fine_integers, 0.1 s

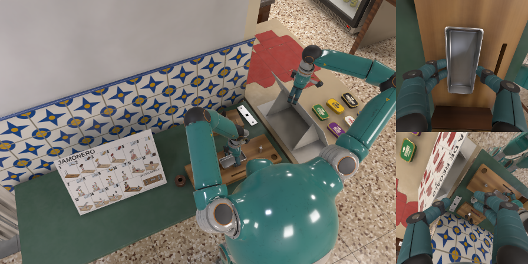R 389 -332 347, 0 1 -100, -59 81 1, 44, tips 0 -31 146, 12 30 147, -12 30 147. L 360 -33 53, 1 -2 -100, -100 -2 -1, 50, tips 0 34 145, 12 -34 146, -12 -34 147. Base. Camera -244 409 1336, 53 -23 -82, -41 -91 -1
38922,-33243,34703,-9751,29781,132,4362,0,-3079,14588,1152,2982,14673,-1151,3003,14666,36028,-3312,5259,22346,-21923,313,5022,0,3355,14527,1151,-3374,14642,-1152,-3380,14654,0,0,0

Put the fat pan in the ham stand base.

38928,-33260,34688,-9752,29782,135,4399,0,-3141,14584,1152,2990,14667,-1152,3011,14660,36023,-3419,5058,22362,-21915,331,3726,0,3455,14527,1151,-3474,14642,-1152,-3480,14654,1,3,1
